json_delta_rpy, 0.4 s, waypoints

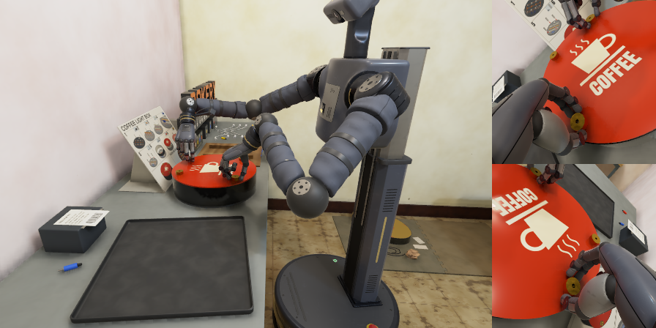R 607 -176 98, 0 1 -100, 6 100 1, 28, tips 15 25 124, 24 68 125, 6 68 125, -10 40 63, -21 39 58. L 438 30 99, 1 -1 -100, -94 34 -2, 27, tips 15 -26 124, 24 -68 126, 6 -67 125, -10 -40 64, -21 -39 58. Base. Camera 481 927 504, -8 -92 -37, -100 9 0

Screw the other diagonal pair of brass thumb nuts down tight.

{"right": {"position": {"x": -0.2, "y": 0.1, "z": 1.4}, "rotation": {"roll": 0.5, "pitch": -0.4, "yaw": 28.2}, "grip": 0.07, "thumb": {"thumb_x": 0.7, "thumb_y": 10.8, "thumb_z": -1.7}, "index": {"index_x": 0.0, "index_y": -4.9, "index_z": -0.5}, "middle": {"middle_x": 0.0, "middle_y": -6.1, "middle_z": -0.9}, "ring": {"ring_x": 0.0, "ring_y": 0.2, "ring_z": 2.3}, "little": {"little_x": 0.0, "little_y": 0.2, "little_z": 1.5}}, "left": {"position": {"x": -1.0, "y": 0.5, "z": 0.4}, "rotation": {"roll": 0.3, "pitch": 0.0, "yaw": 25.8}, "grip": 0.07, "thumb": {"thumb_x": 1.6, "thumb_y": -10.7, "thumb_z": -1.6}, "index": {"index_x": -0.8, "index_y": 6.0, "index_z": -0.8}, "middle": {"middle_x": 0.0, "middle_y": 5.1, "middle_z": -1.0}, "ring": {"ring_x": 0.0, "ring_y": -0.4, "ring_z": -0.6}, "little": {"little_x": -0.2, "little_y": 0.0, "little_z": -1.0}}, "base": {"forward": -0.1, "left": 0.0, "turn_left": 0.0}}
